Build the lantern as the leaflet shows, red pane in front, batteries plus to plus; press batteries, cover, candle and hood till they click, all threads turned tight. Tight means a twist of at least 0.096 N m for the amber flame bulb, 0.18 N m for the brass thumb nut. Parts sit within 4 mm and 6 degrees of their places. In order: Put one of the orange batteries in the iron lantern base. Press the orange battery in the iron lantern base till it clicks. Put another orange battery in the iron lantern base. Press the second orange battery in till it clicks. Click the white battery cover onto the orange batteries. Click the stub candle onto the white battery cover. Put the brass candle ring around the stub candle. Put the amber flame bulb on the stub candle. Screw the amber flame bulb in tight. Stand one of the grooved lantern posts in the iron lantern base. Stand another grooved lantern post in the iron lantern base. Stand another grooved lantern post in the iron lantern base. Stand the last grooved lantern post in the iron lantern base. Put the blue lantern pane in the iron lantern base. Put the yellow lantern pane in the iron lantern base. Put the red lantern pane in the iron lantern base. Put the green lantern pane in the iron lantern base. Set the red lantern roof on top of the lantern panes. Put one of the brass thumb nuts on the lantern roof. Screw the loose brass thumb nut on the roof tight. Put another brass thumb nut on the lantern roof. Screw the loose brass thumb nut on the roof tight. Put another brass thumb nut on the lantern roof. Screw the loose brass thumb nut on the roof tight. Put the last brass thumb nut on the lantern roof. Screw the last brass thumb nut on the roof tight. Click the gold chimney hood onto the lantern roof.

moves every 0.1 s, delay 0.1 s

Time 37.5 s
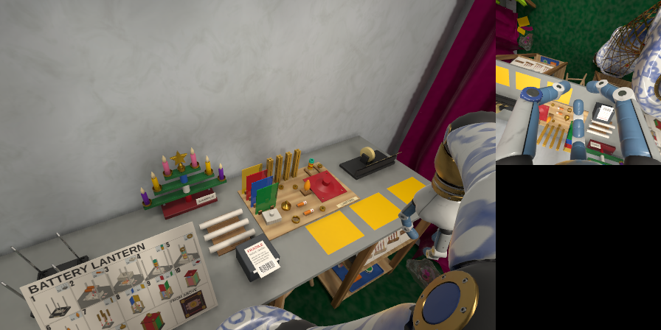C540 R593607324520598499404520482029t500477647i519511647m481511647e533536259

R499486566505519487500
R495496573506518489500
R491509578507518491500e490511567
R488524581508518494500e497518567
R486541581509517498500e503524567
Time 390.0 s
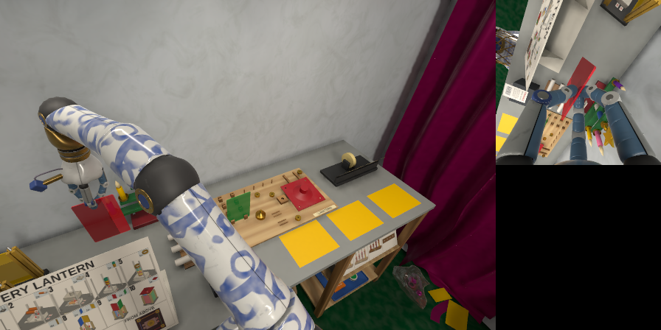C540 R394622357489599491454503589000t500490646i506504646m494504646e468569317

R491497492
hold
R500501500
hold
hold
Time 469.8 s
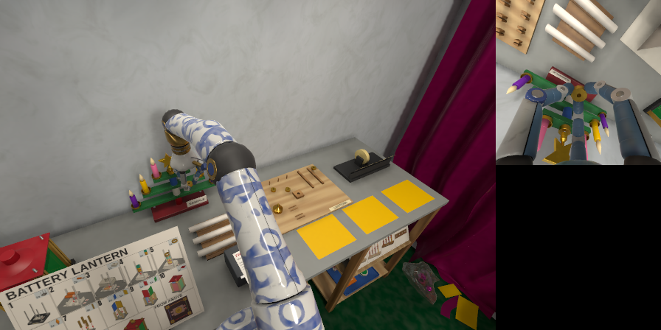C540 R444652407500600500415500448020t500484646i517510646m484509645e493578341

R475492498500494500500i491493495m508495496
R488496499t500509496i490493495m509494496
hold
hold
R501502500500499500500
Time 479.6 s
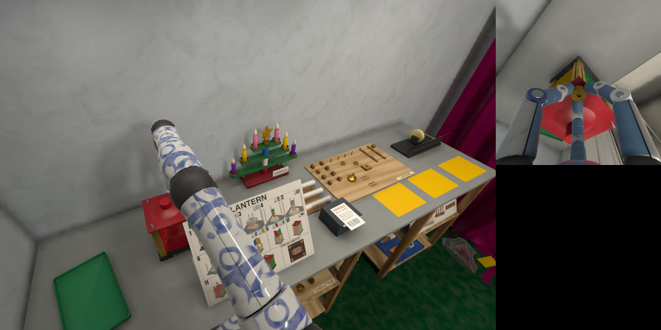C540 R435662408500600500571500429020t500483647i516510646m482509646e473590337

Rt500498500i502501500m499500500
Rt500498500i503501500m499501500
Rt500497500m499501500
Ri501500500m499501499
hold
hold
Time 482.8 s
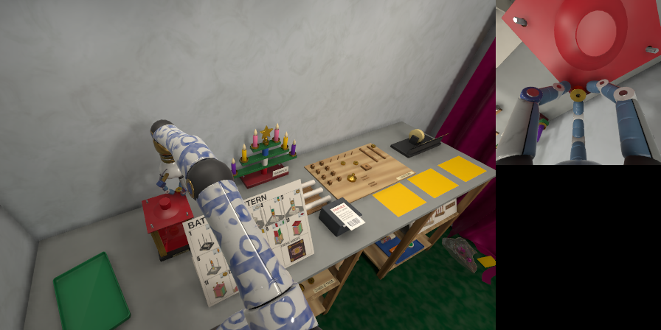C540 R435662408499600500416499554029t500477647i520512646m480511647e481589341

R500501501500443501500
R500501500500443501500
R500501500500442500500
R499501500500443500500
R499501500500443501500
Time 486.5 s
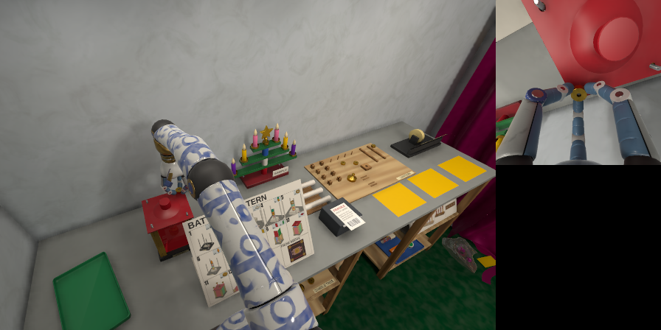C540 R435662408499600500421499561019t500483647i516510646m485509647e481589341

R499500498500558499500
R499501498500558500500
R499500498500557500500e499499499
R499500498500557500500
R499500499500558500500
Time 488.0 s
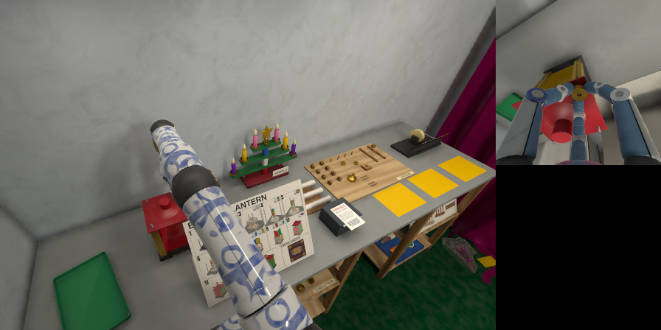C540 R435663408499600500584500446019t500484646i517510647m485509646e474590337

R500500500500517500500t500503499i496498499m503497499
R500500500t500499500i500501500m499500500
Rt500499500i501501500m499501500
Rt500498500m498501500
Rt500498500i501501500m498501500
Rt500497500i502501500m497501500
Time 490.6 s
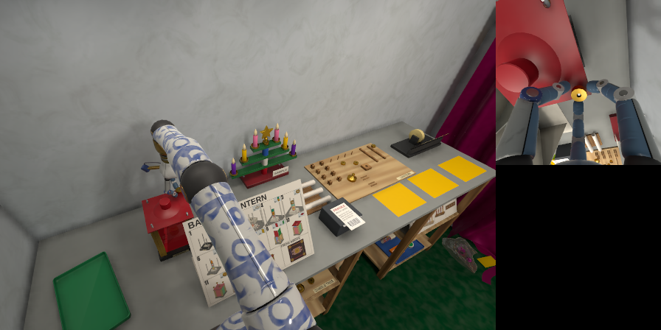C540 R435662408500600500527500596030t500477647i520512646m480511647e478589339

R500501501500443500500
R500501501500443500500
R501501500500443500500
R501501500500442500500
R500501500500442500500
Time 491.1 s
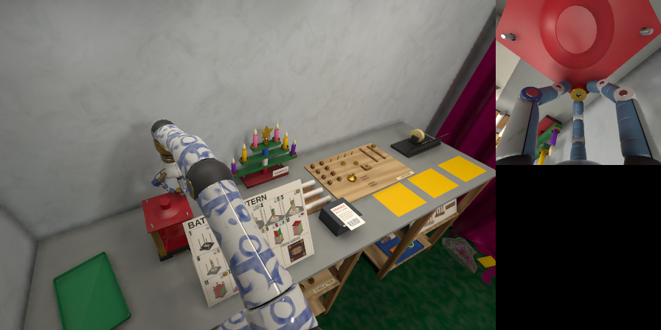C540 R436662408499600500429499571030t500477647i520512646m480511647e481589341

R500501500500443500500
R500501500500443500500
R500501500499443500500
R500501500500442500500
R500501501500442501500
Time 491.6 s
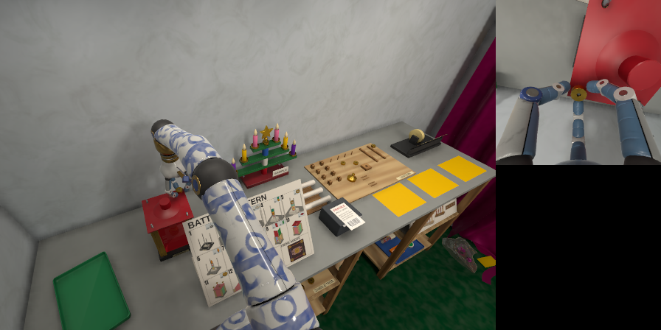C540 R436662408499600500404499473030t500477647i520512646m480511647e484590343

R500500500500443501500
R499501500500443500500
R499501500500444500500
R500501500500455500500
R500501500500469501500t500503500i498499501m503498500
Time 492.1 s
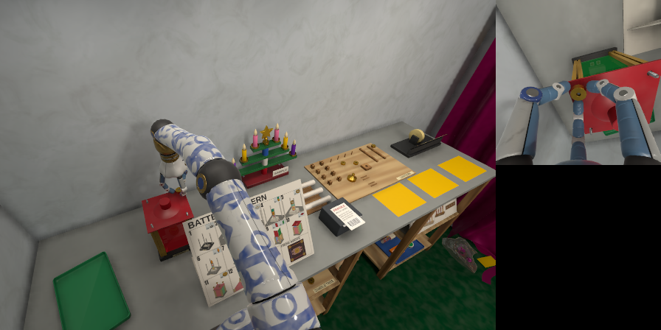C540 R435662408500600499477499403030t500477647i520512646m480511647e485592345

R500501500500484501500t500506500i496498501m505497500
R500501500500495500500i496498500
R500501500t500506500i495497500m505497500
Rt500501499i498499499m502499499
Rt500505497i493496496m507496496
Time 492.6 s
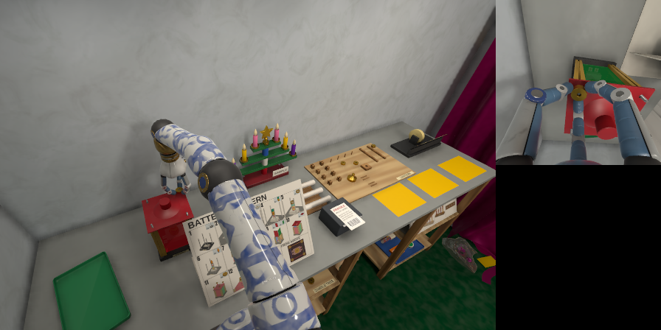C540 R435662408499600499506499400022t500482647i517510648m484509648e486592345

Rt500509495i488493493m512493493
Rt500512495i485491492m515491492
Rt500507497i490494495m510494495
hold
Rt500507497
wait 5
R500500500500513500500
R500500500500528500500
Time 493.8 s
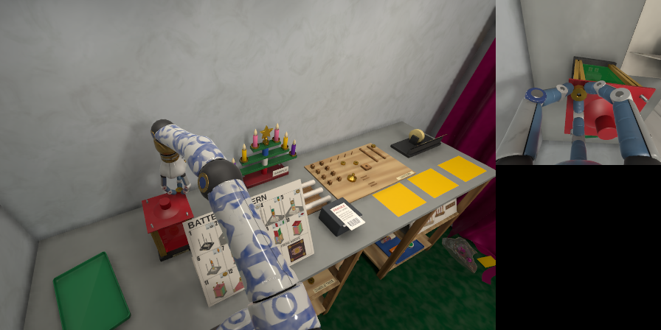C540 R435662408499600499504499400019t500483646i516510646m485509646e486592345

R500501500500543500500
R501501500500552499500t500509496i489494495m510491494
R501501500500557499500t500510496i487494494m511490494
R501501499500558500500t500511495i486493493m512490493
R501500499500558500500
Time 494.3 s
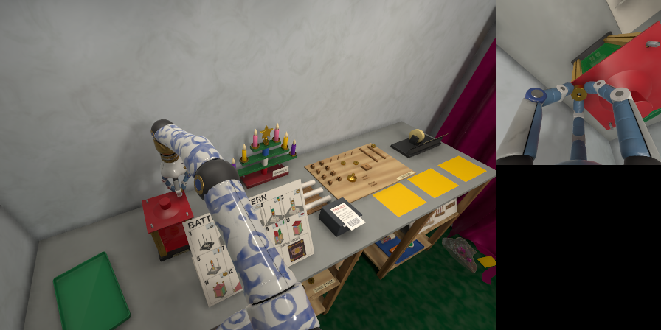C540 R435663408499600500425499433019t500483646i517509646m485509646e484591344

R501500499500557499500
R501501499500557499500
R501501499500557500500
R501500499500558500500
R500501499500558500500
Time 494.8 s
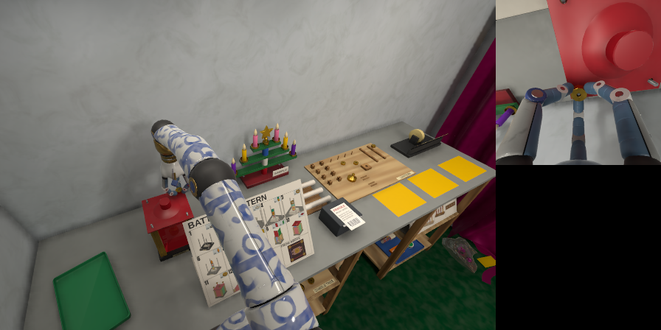C540 R436663408499600500405499532019t500483646i516509646m485509646e482589342

R500501499500558500500
R500500499499557500500
R500500499499557500500
R500501499500558499500
R500501499500558499500
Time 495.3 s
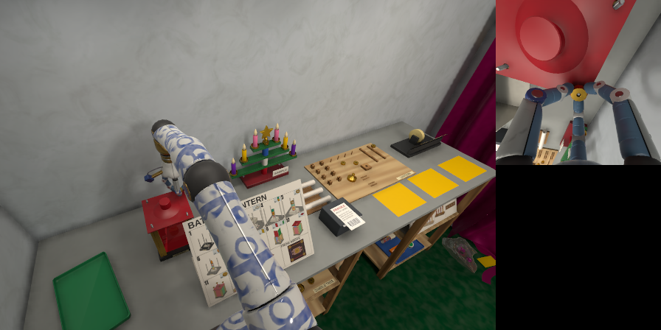C540 R435663408499600499483500599019t500483646i516509646m485509646e480589340

R499500499500557500500
R499500499500557500500m512489493
R499501499500558500500
R499501500500558499500
R500500500500557499500
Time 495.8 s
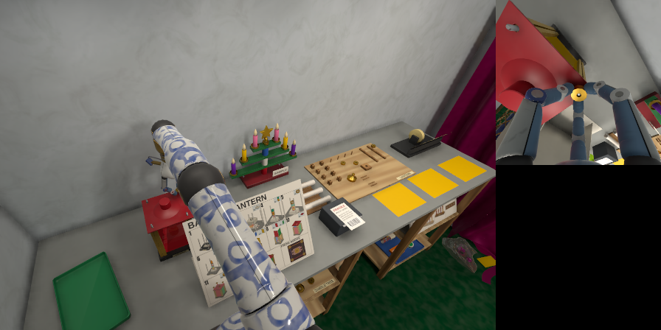C540 R435663408499600499578501562019t500483646i516510646m485509647e477589339

R499500500501557499500
R500501500501558500500
R500501500500558500500
R500500500500555500500
R500500500500544500500
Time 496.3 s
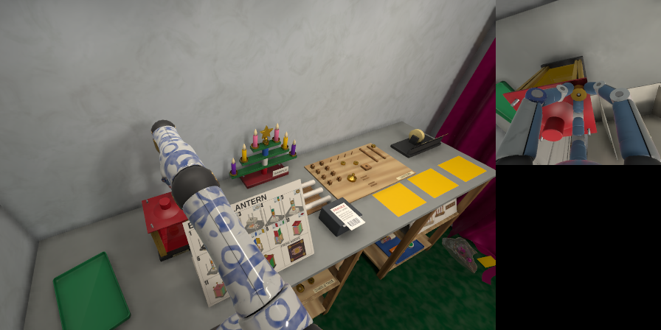C540 R435663408499600499593501462019t500483646i516509646m485509647e474590337

R500500500500531500500t500508496i491494495m510492494
R500500500500517499500t500503499i497498499m503497499
Rt500499500i501500500m499500500
Rt500499500i501501500m499501500
Rt500498500i501501500m498501500
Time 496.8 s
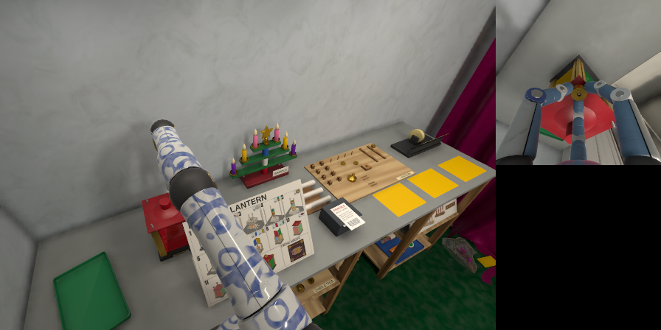C540 R435663408500600500571500430023t500482647i518510647m483510647e473591336

Rt500498499i501501499m498501499
Rt500497500i502501500m497501500
Rm498501500
Rt500498500
hold
Rt500499500
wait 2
R500501500500487501500
R500501500500472501500
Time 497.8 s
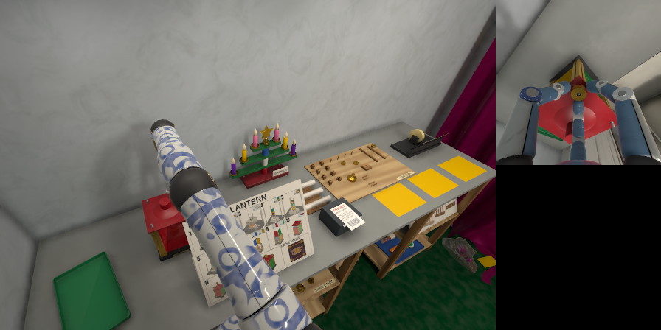C540 R435663408500600500573500431029t500478646i520511647m481511647e473591337

R500501500500458500500
R499501500500448500500
R500501499500443501500
R501501499500442501500
R500501499500443500500
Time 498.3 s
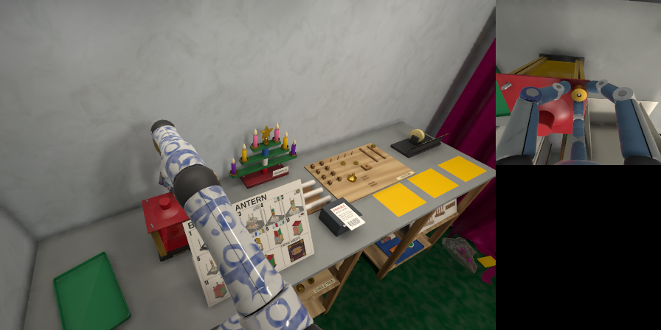C540 R435663408499600500599501512029t500477646i520511647m481511647e475590338

R500501500500443500500
R500501500500443501500
R501501500500442501500
R501501500500442500500
R500501500500443500500
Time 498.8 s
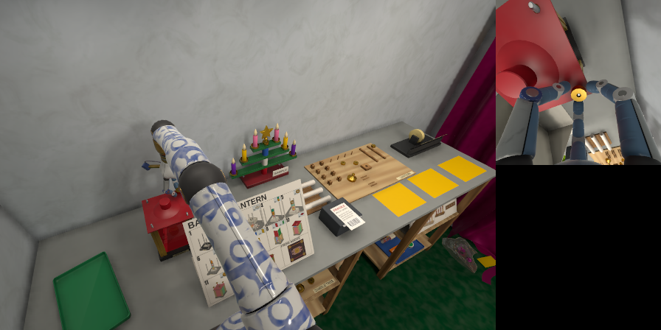C540 R435663408499600500537500593029t500477646i520511647m481511647e477589339

R500501499500443500500
R501501500500442500500
R501501500499442500500
R501501500499443500500
R501501500500443501500
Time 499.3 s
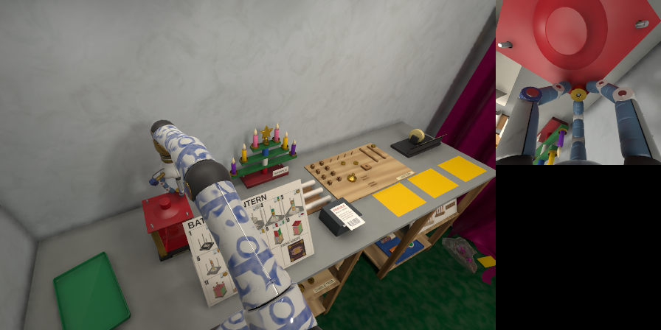C540 R435663408500600500437500577029t500477646i520511647m481511647e480589341

R500501500500443501500
R500501500500443500500
R500501501500442500500
R500501501500442500500
R500501501500443500500
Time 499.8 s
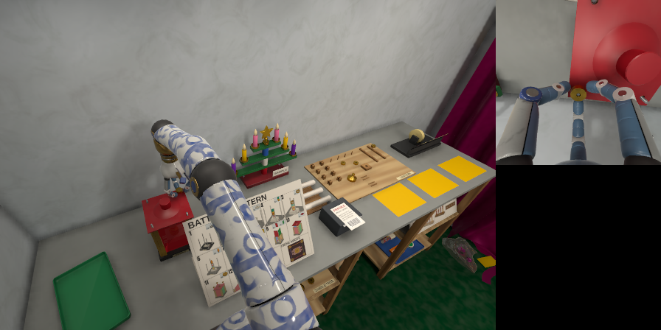C540 R436663408499600500402499482029t500477646i520511647m481511647e483590342

R499501500500443501500
R499501500500442501500
R500501500500442500500
R500501500500445500500
R499501500500456501500
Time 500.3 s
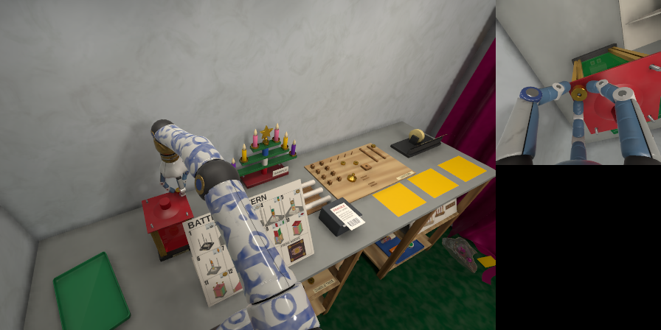C540 R435663408500600499467499405029t500477646i520511647m481511647e484592344

R500501500500469501500t500503500i497499500m503498500
R500501500501484500500t500505500i496497500m505497500
R500501500501494500500i495497500
R500500500500499500500t500505500i500499500m505497500
Rt500505500i500500499m501500499
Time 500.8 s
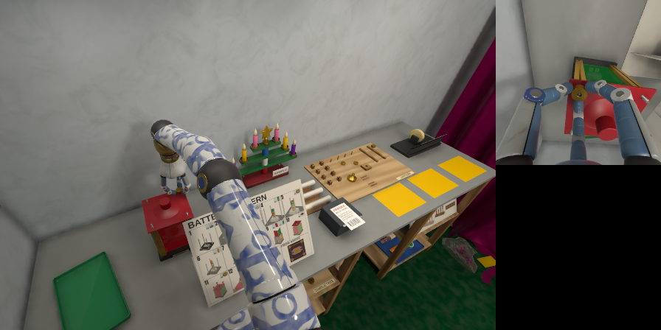C540 R435663408499600500507500400022t500482647i518510648m483509647e486592345

Rt500501499i496497498m504498498
Rt500505497i489494495m509495495
Rt500508495i485491493m514492493
R500501500t500509496m514492493
hold
Ri486492493
hold
Rt500509496
Ri485492493m514492493
hold
Rm514491492
Rt500510495i485491492
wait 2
R500500500500513500500t500514493i479488488m520488488
R500500500500527500500t500515492i478487487m522487486
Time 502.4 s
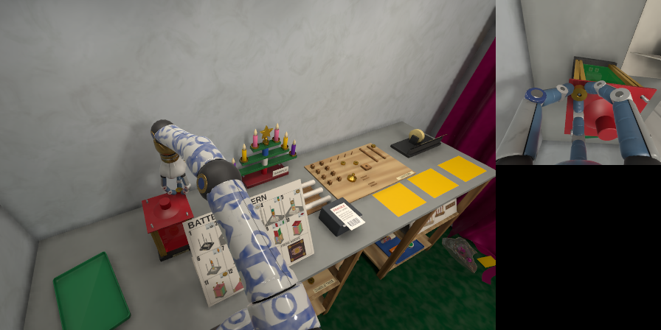C540 R435663408499600499504500400019t500484646i517510647m485509647e485592345

R501501500500540500500t500516492
R501501500500550500500
R501500500500554499500i477488487
R501500499500555499500m520486487
R501501499500555500500
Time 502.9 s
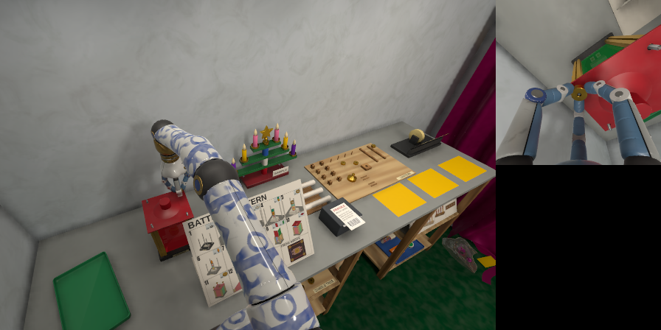C540 R435663408499600500429499430018t500484646i516509647m486509646e484591343

R501501499500555500500
R500500499500554499500
R500500499500554499500e499499499
R500501499500555500500
R501501499500555500500
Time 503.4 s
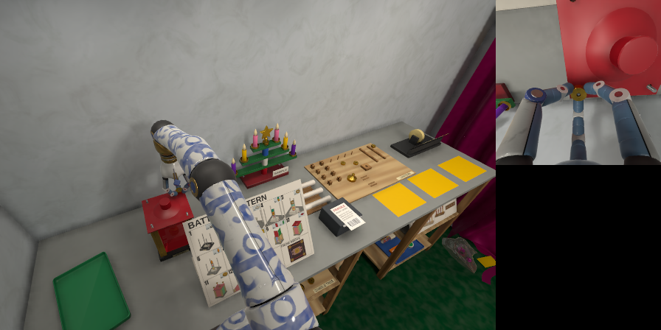C540 R436663408500600500403500523018t500483646i516509646m485508647e482590342

R500501499500555500500
R500501499500555500500
R500501498500555500500i479487487m521486486
R499501499500554500500
R499501499500554500500
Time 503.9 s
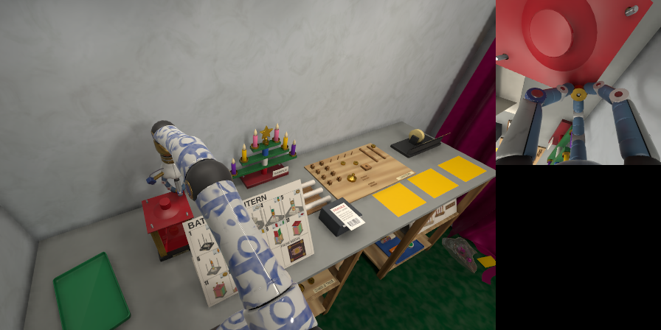C540 R436663408499600500469500595018t500483646i516509646m485509647e481589341

R499501499500553500500
R499501499500548500500
R499500499500540500500
R499500499500532500500
R499501499500527500500
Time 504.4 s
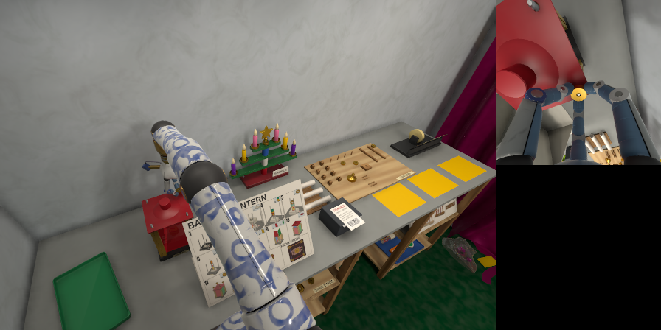C540 R435663408499600500556500583018t500483646i516509646m486509647e478589339

R499500500500525500500t500517491m520485486
R499500500500524500500
R498501500500524500500
R498500500500524500500
R499500500500524500500
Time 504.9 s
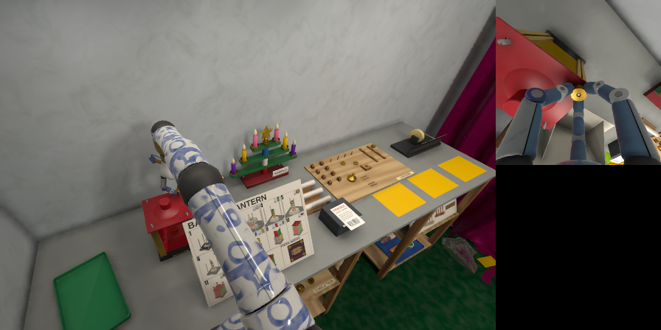C540 R435663408499600500585501553018t500484646i516508646m486509647e477589339

R499500500500524500500
R498500500500524500500i477491487m519483486
R499501501500524500500
R499501502500524500500i475493487m518485488
R500500502501523500500
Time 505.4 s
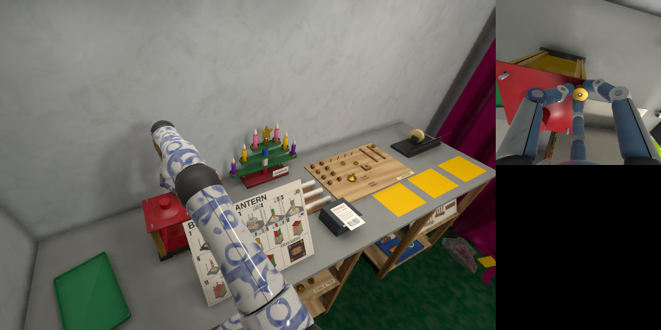C540 R435663408499600499599501511017t500485646i518506647m486507646e476590338

R500500501501518500500
R500501501500512500500i474494487m519486487
R500501501500509500500
R501500502500508500500
R501500502500508500500i473495487
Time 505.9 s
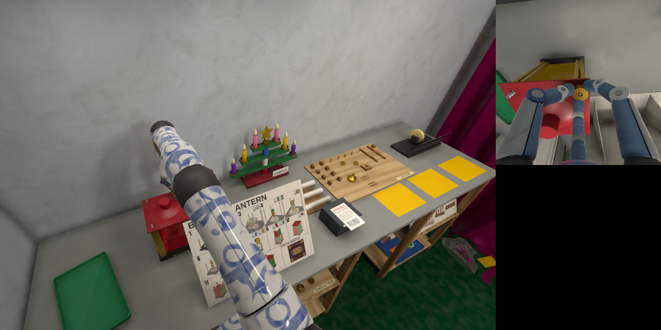C540 R435663407499600500599501485017t500485645i519506647m487508646e475590338

R501501502500508500500
R500501500500498500500t501515492i472496486m518484487
hold
hold
Rt501515492i472497486
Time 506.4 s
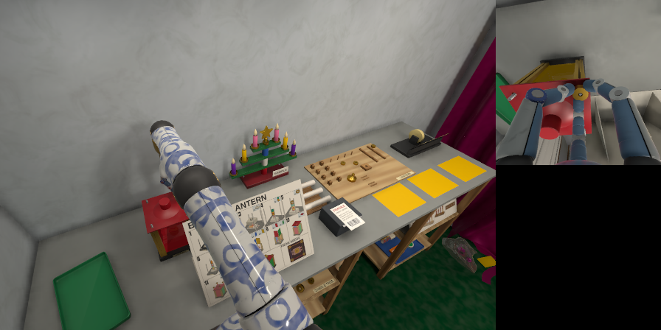C540 R435663407500600499599500483017t500485645i519506647m486508646e475591338

hold
R501501500500503500500t501515492i471498486m517484488
R501501500500511500500
R501500500500514500500
R501500500500509500500
Rt501515492i470499485m517483487
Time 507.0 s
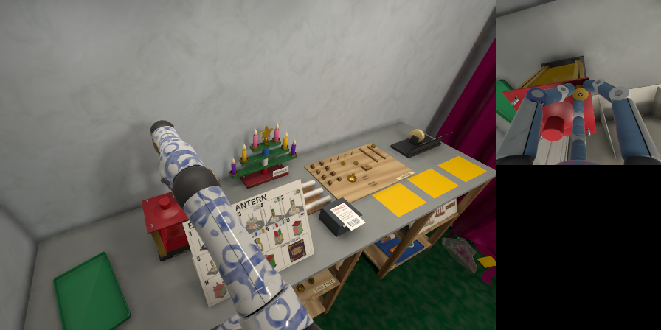C540 R435663407499600499596500472018t500485646i519506647m486508646e475590337

hold
Rt501515492m519486487
Rt501515492i475492486m520489488
hold
Rt501509496i485494493m513493494
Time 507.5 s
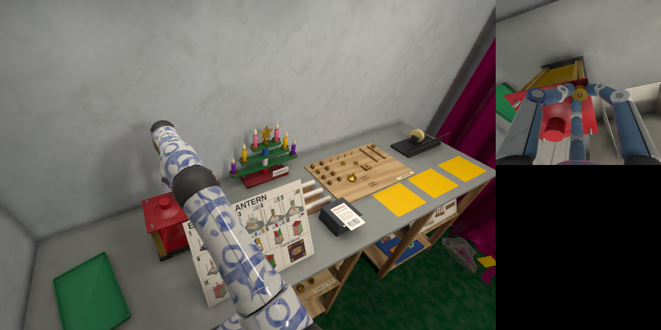C540 R435663408499600500595500470018t500485645i514513646m484505646e475590337

Rt500502499i497499499m502498499
Rt500499500i500501500m499500500
Rt500499500i501501500m499500500
Rt500499499i501502499m498501499
Rt500498499i501502499m498501499
Rt500497499i502502499m497502499
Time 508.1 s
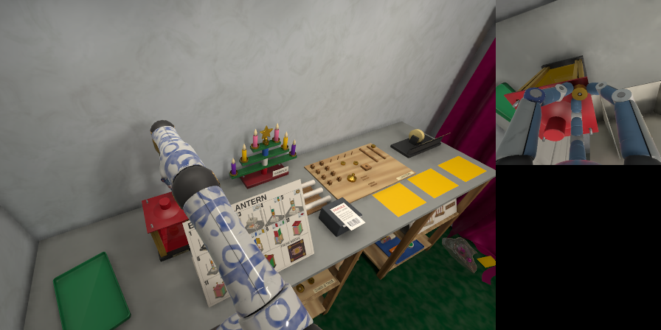C540 R435663407499600499595500469023t500482646i517514647m483506646e474590337

Rm497501500
Rt500498500i501499500m498502500
Rt500498501i501498501m499503501
Ri501497500
Rm500503500
Rt500499501m500502500
Ri501499500
R500501500
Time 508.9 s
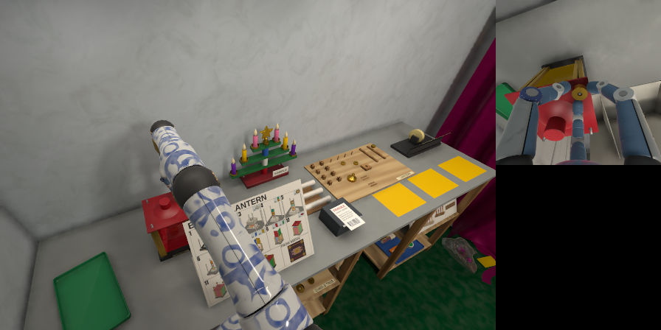C540 R435663408499600499595500469030t500477647i520512646m480511646e474590337

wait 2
R501501500500488500500
R501501501500474501500
R500501500500461501500
R500501500500452500500
R501501499500447500500
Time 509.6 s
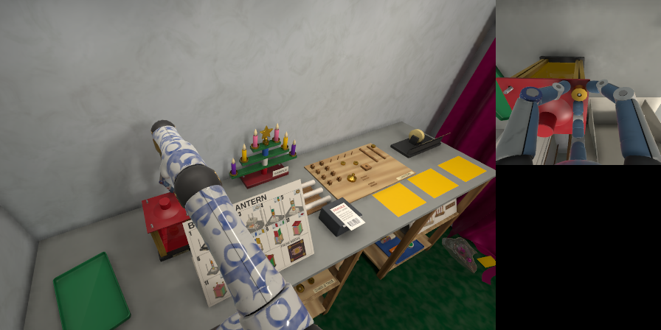C540 R435663408499600499600501503030t500477647i520512646m480511646e475590338

R501501500500448501500
R500501500500459501500
R500501499500471500500t500503500i498499500m502499500
R500501499500484500500t500506500i496498500m504498500
hold
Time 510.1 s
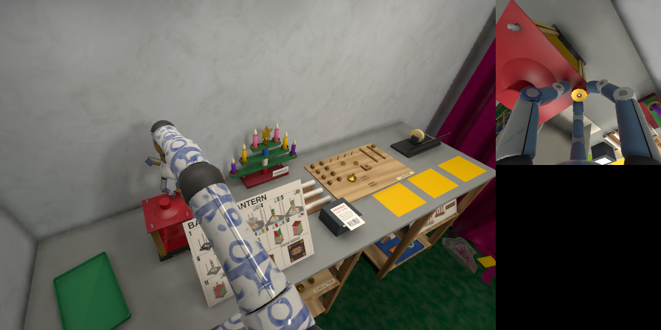C540 R435663408499600500567501575029t500478647i520511646m480511646e477589339

Rt500506500i496498500m504498500
Rt500506500i501500500m500501500
Rt500502499i498499499m502499499
Rt500505497i493496497m507496497
Rt500508495i487493494m513492494
Rt500510494i485492492m515491492
Rt500510495i486493493
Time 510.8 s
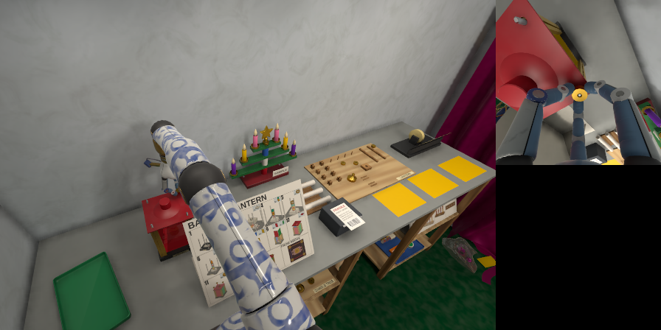C540 R435663407499600500563501578019t500485646i517509646m484509646e477589339

hold
hold
Rm513492493
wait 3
R501500501500510500500t500514493i480491489m519488489
R501500501500519500500t500515492i479491488m521488487
R500500501500523500500t500516492i478492488m520487487
R500500501500523500500i477494488
R500500501500523500500i476495488m518484487
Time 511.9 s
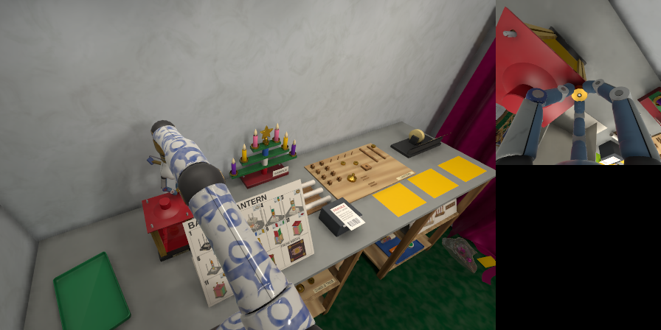C540 R435663408499600499579501562018t500485646i518506646m486511646e477590339

R500500501500524500500i475496488m518482487
R500500501500524500500i475497488m517482487
R501500501501522500500
R501500502501517500500i474497487m518485488
R501500502500512500500
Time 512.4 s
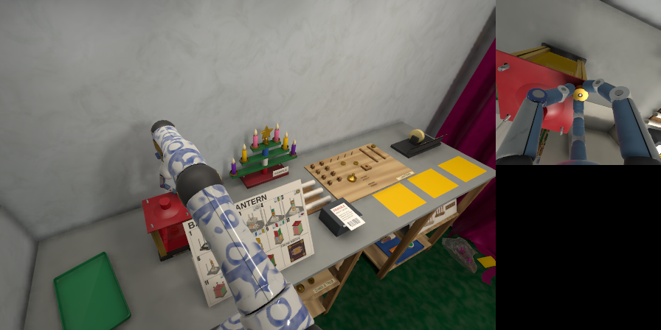C540 R435663408499600499597501525018t500485646i518506646m485509645e476590338

R501500502500509499500
R501500501500508499500
R502500501500508500500i474497487
R502500502500508500500
R502500502501509500500
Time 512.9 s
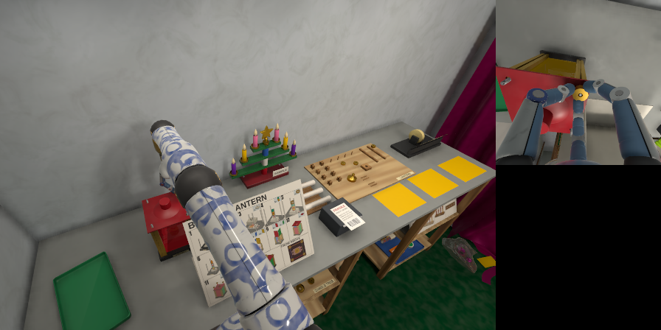C540 R435663408499600499600501508018t500485646i518507646m485508646e476591338

R502501501501509500500
R502501501500508500500
R502500501500508500500i474499487
R502501500500508500500
R501501500500509500500
